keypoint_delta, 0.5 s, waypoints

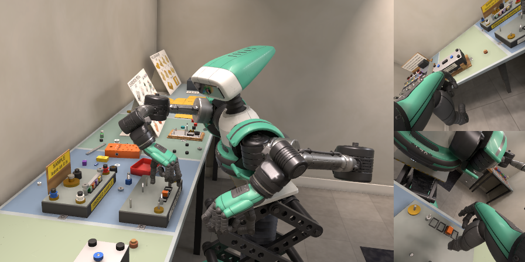R -75 563 1128, 0 100 1, 99 0 -17, 51, tips 15 6 126, 18 91 128, 5 54 107, -10 41 65, -22 40 59. L 93 496 739, -1 100 0, 100 1 2, 23, tips 16 -20 107, 17 -73 108, 6 -43 74, -10 -40 66, -22 -39 60. Base. Camera 663, 2 33 95, 100 -5 0

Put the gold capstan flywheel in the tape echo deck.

R500500500456500507544500493t501482496i506515497m502551518r500499501l501500499 L500500500495500500504500500t499500500i500500500m500500500r500500500l500500500 B500500500
